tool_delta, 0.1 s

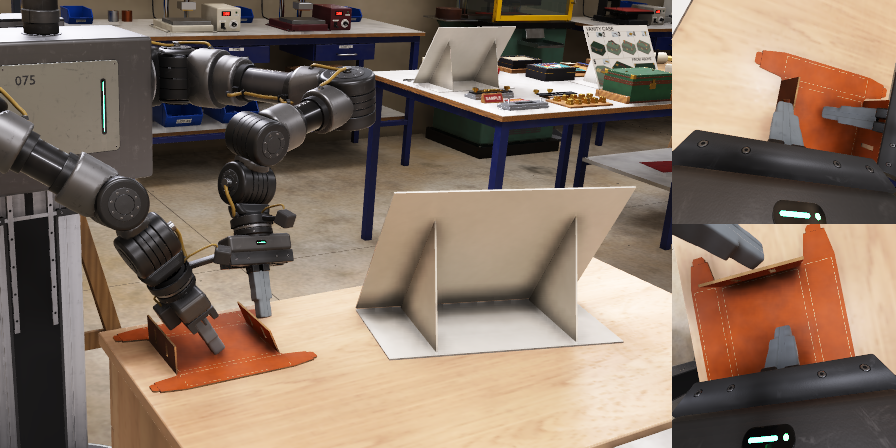R -151 646 1274, 44 86 26, 51 0 -86, 0. L -81 610 1332, 19 86 -47, -86 -8 -50, 0. Base. Camera 1514, 2 32 95, 100 -6 0

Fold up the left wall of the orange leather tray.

R496500508500499501500 L505500479494499511500 B500500500
